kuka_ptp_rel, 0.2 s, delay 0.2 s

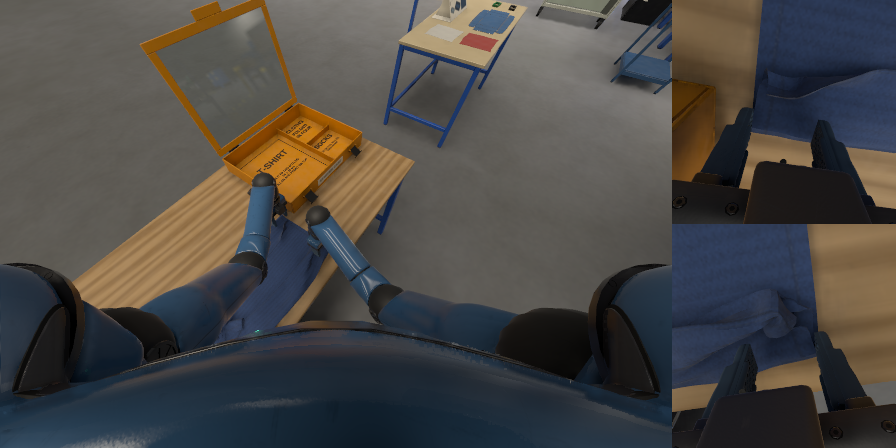R joints -36 18 76 0 -94 -19, 460 56 42, 0 0 -100, 82 -57 0, 54. L joints 3 27 63 0 -90 -128, 593 243 43, 0 0 -100, -82 58 0, 55. Torso joints 747. Base. Head 0 60. Camera 96 0 856, 50 0 -87, 0 -100 0

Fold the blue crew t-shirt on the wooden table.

R: PTP_REL {A1 -0.04, A2 -0.21, A3 -0.86, A4 0.00, A5 1.07, A6 0.04}
L: PTP_REL {A1 0.23, A2 -0.13, A3 -1.00, A4 0.03, A5 1.63, A6 -0.25}
